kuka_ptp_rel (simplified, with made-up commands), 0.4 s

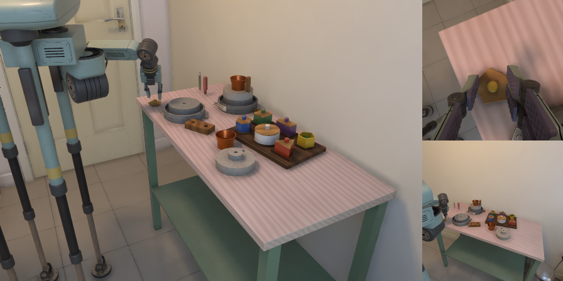R joints -120 92 82 141 107 100 -104, 433 335 55, 4 43 -90, 100 -9 0, 36. Torso joints 611. Base. Camera 475 -1202 650, 12 87 -48, 99 -14 0

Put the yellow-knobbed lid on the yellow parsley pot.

PTP_REL {A1 -0.03, A2 -0.65, A3 2.01, A4 0.22, A5 1.91, A6 -0.64, A7 -0.37}
GRIP(27.9)
